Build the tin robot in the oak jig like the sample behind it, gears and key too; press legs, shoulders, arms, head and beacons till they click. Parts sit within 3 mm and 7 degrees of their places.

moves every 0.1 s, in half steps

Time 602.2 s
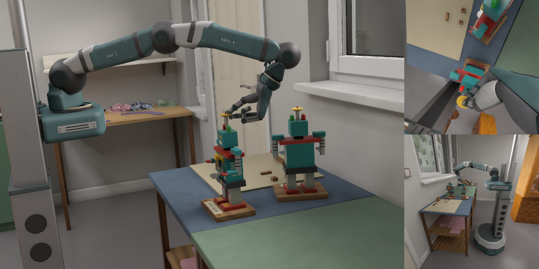C512 R520561589405527517527596498000t515536625i516552626m506544565e475501595

R500502503
R500504500
R500504500
R500504500
hold
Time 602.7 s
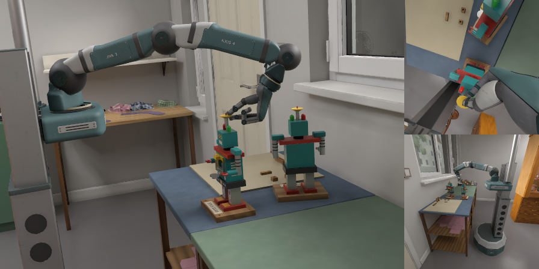C512 R520562589405527517527596498000t515536625i516552626m506544565e475501595

hold
R500500500
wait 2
R500502500
hold
R500502500
R500504500
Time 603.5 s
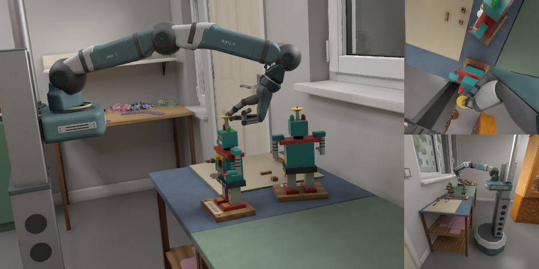C512 R520563589405527517527596498000t515536625i516552626m506544565e475501595

hold
hold
hold
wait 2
R499498502
hold
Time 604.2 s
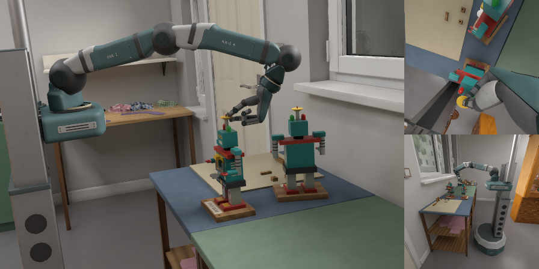C512 R520563590405527517527596498000t515536625i516552626m506544565e475501595

hold
hold
R500504500
R500508500
R500508500
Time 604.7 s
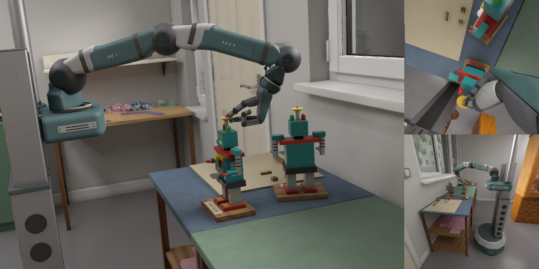C512 R519564590405527517527596498000t515536625i516552626m506544565e475502595

R500508500
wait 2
Rt501507498
Rt500502499i500499500
Rt500499500i500501500
Rt500497500i499504501
Rt500495500i499506501
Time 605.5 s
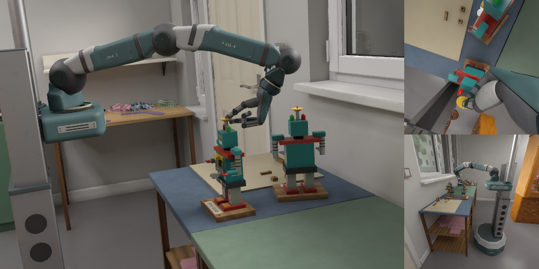C512 R519565590405527517527596498000t515534625i516552626m506544565e475502595

Rt500491499i498515499m500499504
Rt500495499i499511499m500500506
Rt500499499i499507498m500500506
Rt500502500i500502500m500500505
Rt500502500
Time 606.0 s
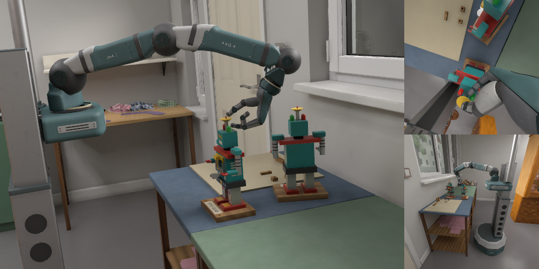C512 R519565590405527517527596498010t515529624i515564626m506544572e475502595

hold
R508496499499500494500m500500501
R517490498497500490500m500500501
R520490498499500489500
R518492496497500488500
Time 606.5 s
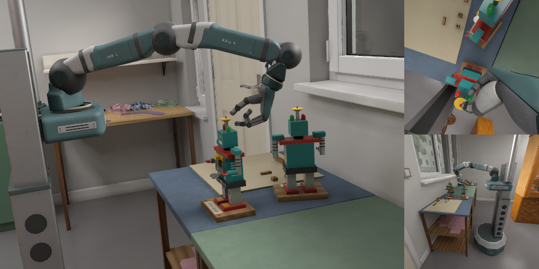C512 R523564589407534517534594497009t515530624i515564626m506543574e475502596

R518490496498500486500
R515486497497500485500
R511472499496500482500
R506458499496500479500
R503450500496500476500
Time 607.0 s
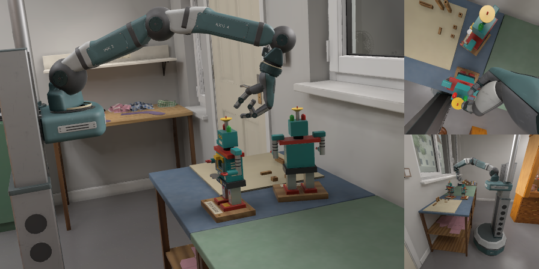C512 R526557588414549515549587494009t515530624i515564626m506543574e472491596

R503450500496500476500
R503456500495500481500
R503466500497500485500
R501480498
R500494500500500497500
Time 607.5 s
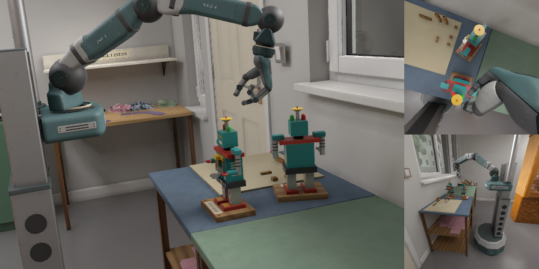C512 R527548588422561513560579491009t515530624i515564626m506543574e464477598

hold
R500500500
R496498499t500495500i500505500
R478494493498502493500t500483500i500517500
R455490486497506485500t500472500i499529500
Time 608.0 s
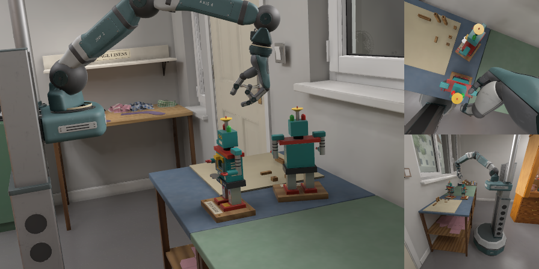C512 R524548587424564514563577490024t515520625i515574626m506543574e462473598

R429494480494510475500t501465499i500535498
R412506480492512471500t500473498i500526497
R406512478492512468500t500484498
R406514478490514470500
R406514478490516470500
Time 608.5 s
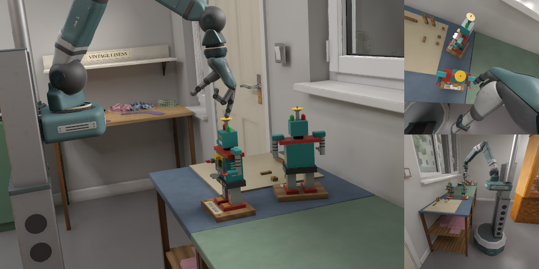C512 R501551581447583516580555476072t515488623i515605623m506543574e434450600

R409516477489516471500
R409516477489516471500
R412516477488516473500
R413514478490516474500
R420514479490516477500
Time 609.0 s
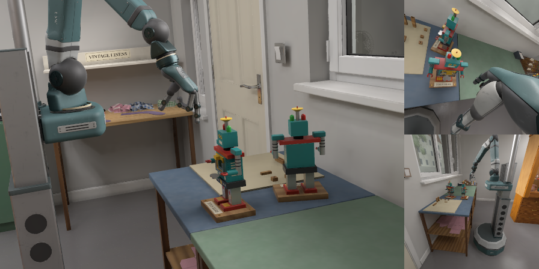C512 R479555576474596513586529458072t515488623i515606623m506543574e407440606

R436512481491514483500
R455508486494510488500
R477504490
R494500495498502499500
R500500497
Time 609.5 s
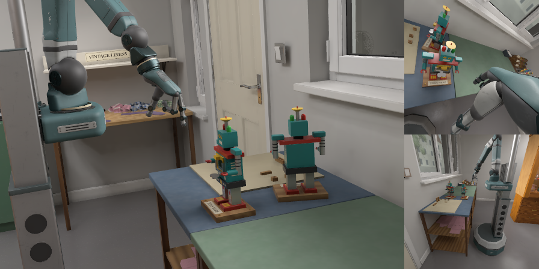C512 R471556573482598511585521451072t515488623i515606623m506543574e398439611

hold
hold
hold
hold
hold
